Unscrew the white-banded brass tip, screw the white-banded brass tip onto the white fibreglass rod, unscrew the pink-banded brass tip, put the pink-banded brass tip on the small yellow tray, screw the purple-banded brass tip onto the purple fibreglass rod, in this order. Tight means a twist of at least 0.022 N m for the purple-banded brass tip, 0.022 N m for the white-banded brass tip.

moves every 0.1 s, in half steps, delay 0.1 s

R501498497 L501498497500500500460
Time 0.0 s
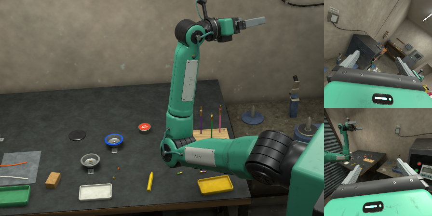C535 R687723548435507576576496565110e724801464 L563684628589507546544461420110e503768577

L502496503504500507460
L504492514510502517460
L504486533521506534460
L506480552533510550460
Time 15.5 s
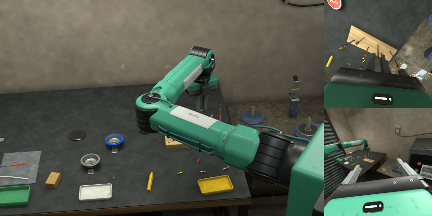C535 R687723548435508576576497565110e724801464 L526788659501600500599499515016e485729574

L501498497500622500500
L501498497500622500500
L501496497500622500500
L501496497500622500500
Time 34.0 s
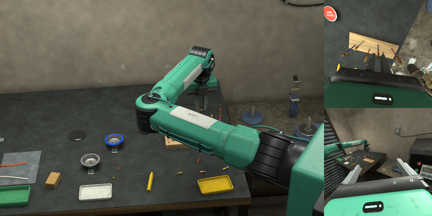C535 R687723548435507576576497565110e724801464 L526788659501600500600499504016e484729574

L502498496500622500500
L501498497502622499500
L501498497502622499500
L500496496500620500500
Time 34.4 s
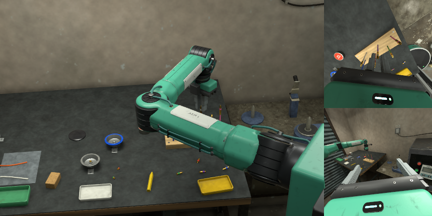C535 R687723548435508576576497565110e724801464 L526788659501600500566499425016e485729574

L501496497500622500500
L501498497500622500500
L501498497502622499500
L502498496502622499500
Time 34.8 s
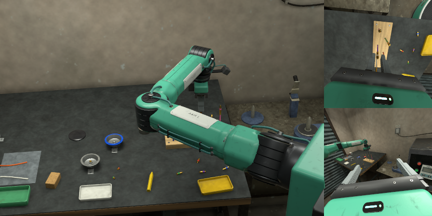C535 R687723548435508576576497565110e724801464 L526788659501600499484499401016e485729574

L501496497501622502500
L501496497501622502500
L501498497500622500500
L501498497500622500500
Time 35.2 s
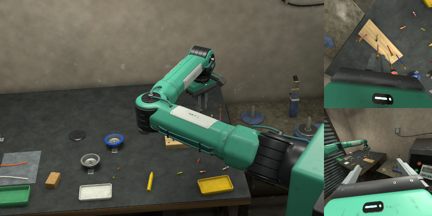C535 R687723548435508576576497565110e724801464 L526788659501600500414500449016e484729574

L502498496500614500483
L502496496500572500500
L501496497500528500500
hold
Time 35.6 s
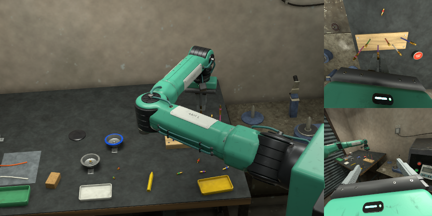C535 R687723548435508576576497565110e724801464 L526788659501600499402501521007e484729574

L502496496500492500500
L502496496500450500500
L502496496500406500500
L501496497500382500500
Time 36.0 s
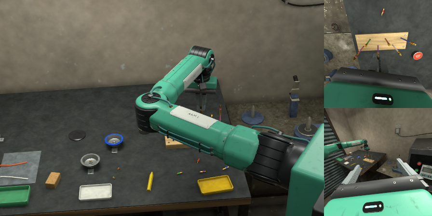C535 R687723548435508576576497565110e724801464 L526788659501600499400501500007e485729574

L501496497500380500500
L501496497500378500500
L501496497500378500500
L498496497500378500500
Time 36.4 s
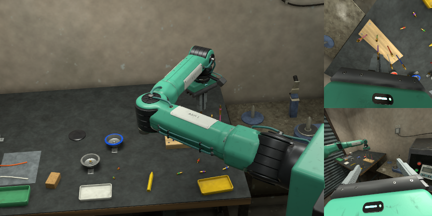C535 R687723548435508576576497565110e724801464 L526788659501600500428500431007e485729574

L498496497500378500500
L497496495500378500500
L497496495498378501500
L499496494498378501500
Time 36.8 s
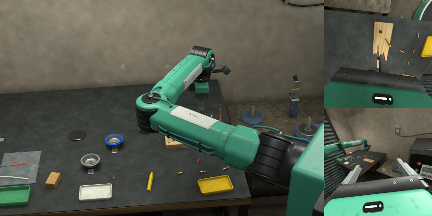C535 R687723549435508576576497565110e724801464 L526788659501600500508500400007e484729574

L499496494498378501500e502496503
L498496492500378500500
L498496492498378501500
L498496492498378501500
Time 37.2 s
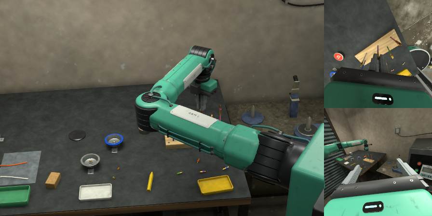C535 R687723549435508576576497565110e724801464 L526788659501600501588499452007e484728574

L499496491497378499500
L499496491497378499500
L499496491497378499500
L499496491497380499500
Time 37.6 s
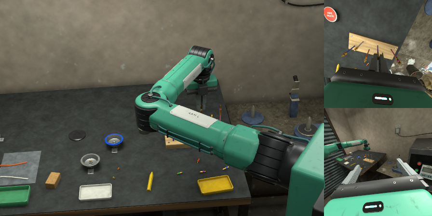C535 R687723549435508576576497565110e724801464 L526788659501600501596499527007e484728574

L499496491497380499500
L500496493497378499500
L500496493497378499500
L500496493497378499500
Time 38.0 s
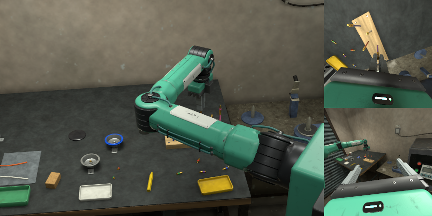C535 R687723548435508576576497565110e724801464 L525788659501600501541499591007e484729574

L501496495497378499500
L501496495498378501500
L501496495500386500500
L500496496500428500500
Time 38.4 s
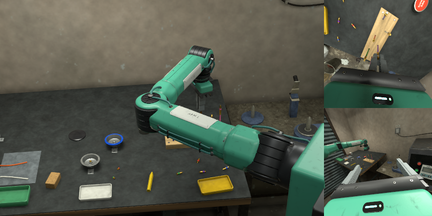C535 R687723548435508576576497565110e724801464 L525788659500600500456500590007e484729574

L500496496499472498500
hold
L501496497500500500500
hold
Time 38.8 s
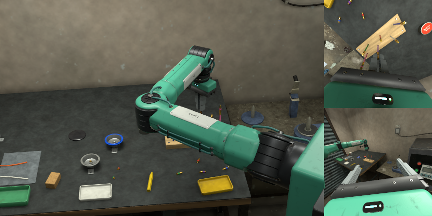C535 R687723548435508576576497565110e724801464 L526788659501600500429501571007e484729574

L501496497500508500510
L501496497500550500509
L501496497500594500500
L501498497501616502500
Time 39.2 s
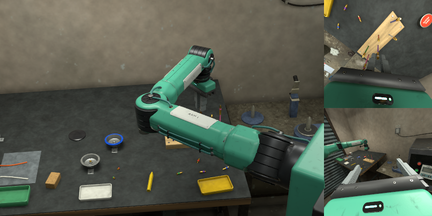C535 R687723548435508576576497565110e724801464 L526787659501600499448501585016e485729574

L501498497503620501500
L501498497502622499500
L501496497500622500500
L502496496500622500500
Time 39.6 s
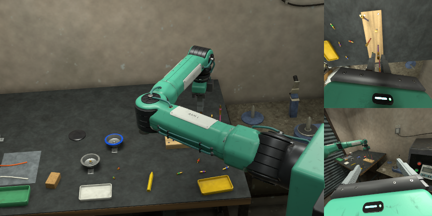C535 R687723548435507576576497565110e724801464 L526788659501600500532500595016e484729574

L501496497500622500500
L501498497501622502500
L501498497503622501500
L502498496502622499500
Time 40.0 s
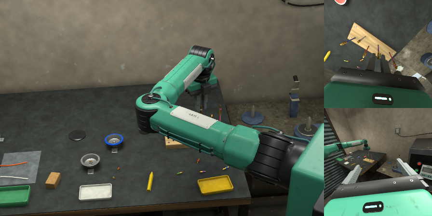C535 R687723548435508576576497565110e724801464 L526788659500600500593500536016e485730574

L500496496500622500500
L501496497500622500500e502496503
L501498497500622500500
L501496497500620500500
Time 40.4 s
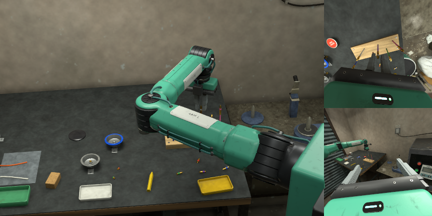C535 R687723548435508576576497565110e724801464 L526787659501600500587499451016e484729574

L501498497500622500500
L501496497502622499500
L501498497502622499500
L501496497500622500500
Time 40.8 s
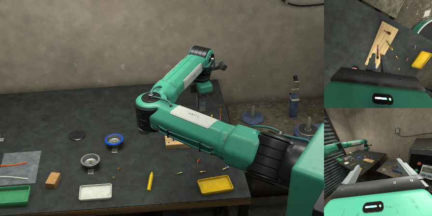C535 R687723548435508576576497565110e724801464 L526788659501600500507500400016e484728574

L502496496500622500500
L501498497500622500500
L501498497501622502500
L501498497501622502500
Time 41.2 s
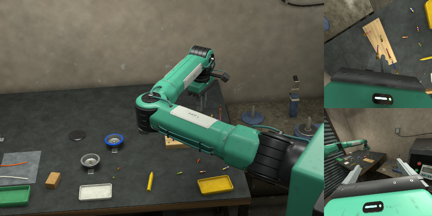C535 R687723548435508576576497565110e724801464 L526788659501600499435500424016e484729574

L501496497500620500500
L501496497500622500500
L501496497500614500484
L501498497500572500500
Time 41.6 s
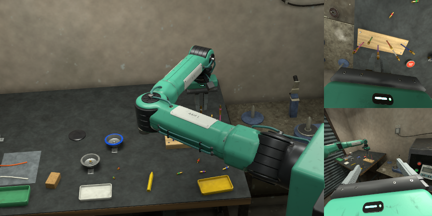C535 R687723548435508576576497565110e724801464 L526788659500600500400500501013e485729574

L502498496500528500500
hold
L502498496500492500500
L502498496500450500500
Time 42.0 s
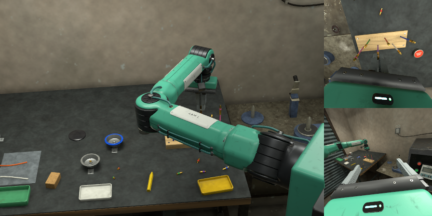C535 R687723548435508576576497565110e724801464 L526787659500600500402500522006e485729574

L502498496502406499500
L501498497502384499500
L501498497499378498500
L501498497499378498500
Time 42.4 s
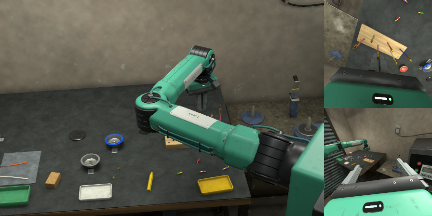C535 R687723548435507576576497565110e724801464 L526787659500600500409500458006e484729574

L500498496500378500500
L500498496500378500500
L498498497500378500500
L498498497500378500500
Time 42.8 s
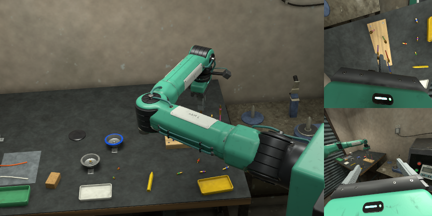C535 R687723548435508576576497565110e724801464 L526787659501600500475500403006e485729574

L499498494500378500500
L499498494500378500500
L499498494498378501500e501498502
L499498494498378501500
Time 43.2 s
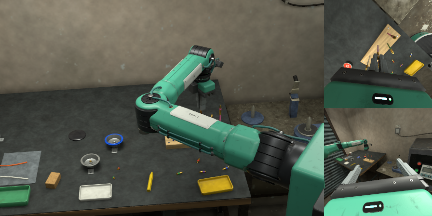C535 R687723549435508576576497565110e724801464 L526787659501600500559500419006e484729574

L498498492498378501500
L498498492498380501500
L498498492497378499500
L499498491497378499500
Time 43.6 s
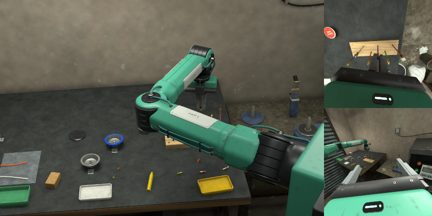C535 R687723549435508576576497565110e724801464 L526787659501600500600499494006e484729574

L499498491498378501500
L499498491498378501500
L500498493497378499500
L500498493497378499500
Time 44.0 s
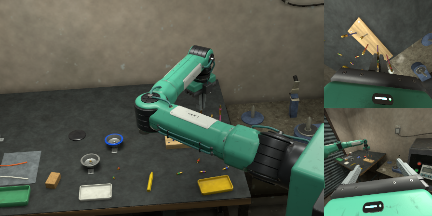C535 R687723548435508576576497565110e724801464 L526787659501600501568499573006e484729574

L500498493497378499500
L500498493497380499500
L501498495497380499500
L501498495497378499500
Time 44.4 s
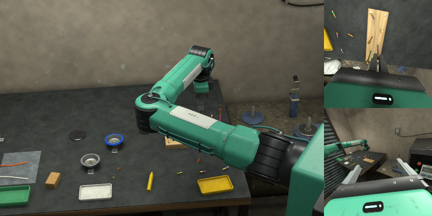C535 R687723548435508576576497565110e724801464 L525787659501600500487500599006e484729574

L501498495498386501500
L500498496500426500500
hold
hold
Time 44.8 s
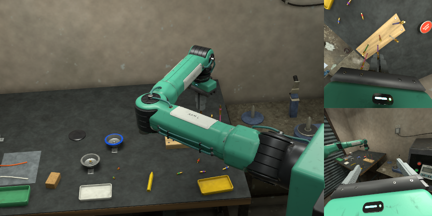C535 R687723548435508576576497565110e724801464 L526787659501600500430500571006e484729574

hold
L501498497500548500510
L501498497500598500500
L501498497500620500500
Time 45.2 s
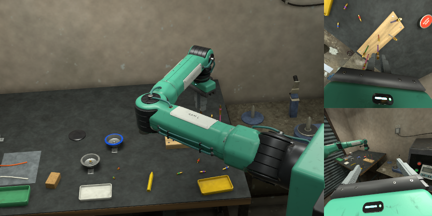C535 R687723548435508576576497565110e724801464 L526787659501600500447500585016e484729574

L501496497500620500500
L502496496500622500500
L502498496501622502500e502496503
L501498497501622502500
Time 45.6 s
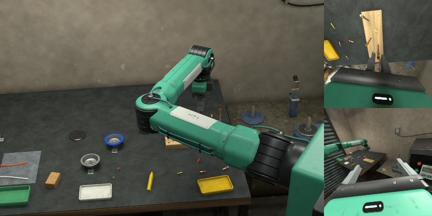C535 R687723548435508576576497565110e724801464 L526787659501600499531500595016e485730574

L501496497502622499500
L501498497500622500500
L501496497500622500500
L501496497502622499500
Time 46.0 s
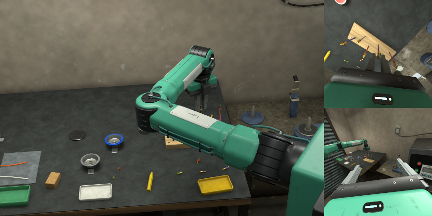C535 R687723548435508576576497565110e724801464 L526787659500600499593500536016e485729574

L501496497502622499500
L501496497500622500500
L501498497500622500500
L501498497502622499500
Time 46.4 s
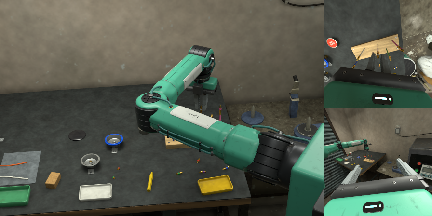C535 R687723548435507576576497565110e724801464 L526787659501600499587499451016e485729574

L501498497502622499500
L501496497501622502500
L501496497501620502500
L502498496500620500500
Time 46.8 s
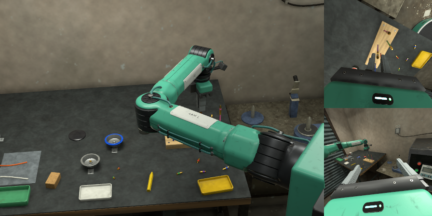C535 R687723548435508576576497565110e724801464 L526787659500600500518500402016e485729574

L500498496500622500500
L501498497500622500500
L501496497500622500500
L501498497500622500500
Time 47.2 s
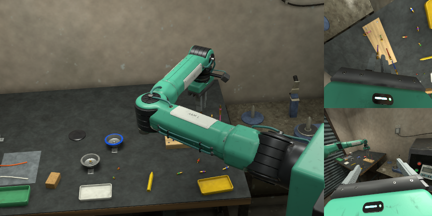C535 R687723548435508576576497565110e724801464 L526787659501600500436500424016e484729574

L501498497500622500500
L501496497500622500500
L501496497500614500484
L501496497502572499500
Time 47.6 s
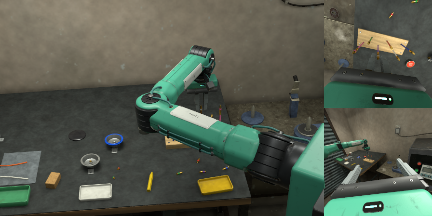C535 R687723548435508576576497565110e724801464 L526787659501600499400501501016e485729574

L502498496502528499500
hold
L502498496500492500500
L502498496500450500500
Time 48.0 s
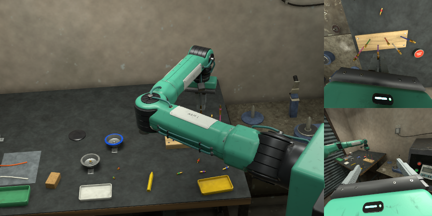C535 R687723548435508576576497565110e724801464 L526787659501600500403501522007e484729574

L502498496500406500500
L502498496500384500500
L501498497499378498500
L501498497499378498500e503500505
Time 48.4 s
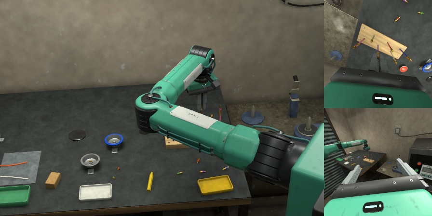C535 R687723548435508576576497565110e724801464 L526787659500600500409500458006e484729574

L500498496500378500500
L500498496500378500500
L500498496500378500500
L500498496499378498500
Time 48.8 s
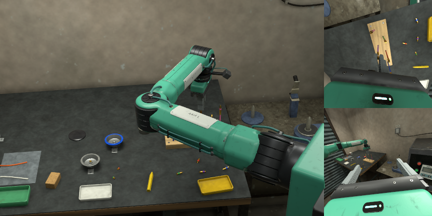C535 R687723548435508576576497565110e724801464 L526787659501600500475500403006e484729574

L499498494497378499500
L499498494498378501500
L499498494498378501500
L499498494500378500500
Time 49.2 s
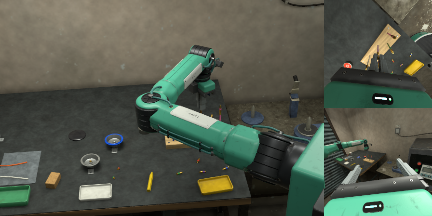C535 R687723549435508576576497565110e724801464 L526787659501600500559500419006e485729574

L499498494497378499500
L498498492497378499500
L499498491498378501500
L499498491498380501500
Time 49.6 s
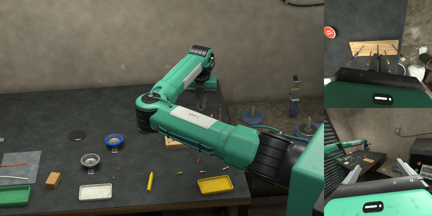C535 R687723549435508576576497565110e724801464 L526787659501600500600499494006e484729574

L499498491497378499500
L500498493497378499500
L500498493497378499500e503498505
L500498493497378499500
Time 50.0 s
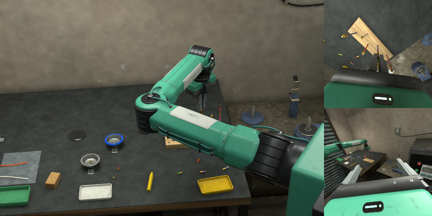C535 R687723548435508576576497565110e724801464 L526787659501600500568499573006e484729574

L500498493499378498500
L500498493498378501500
L501498495497378499500
L501498495497378499500
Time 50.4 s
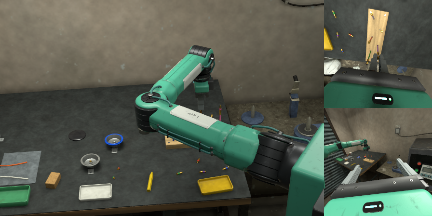C535 R687723548435508576576497565110e724801464 L526787659500600500487500599006e484728574

L501498495500388500500
L500498496500428500500
L500498496500472500500
hold
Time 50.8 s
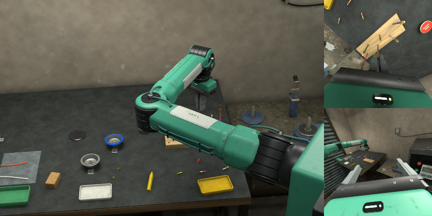C535 R687723548435508576576497565110e724801464 L526787659501600500429500571006e484729574

L500498496500500500500
L500498496500508500510
L500498496500548500500
L501498497500594500500
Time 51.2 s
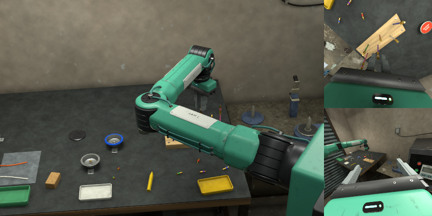C535 R687723548435508576576497565110e724801464 L526787658501600500439501579016e484729574

L502496499500618500500
L502498499501622502500
L501498497501622502500
L501496497500622500500
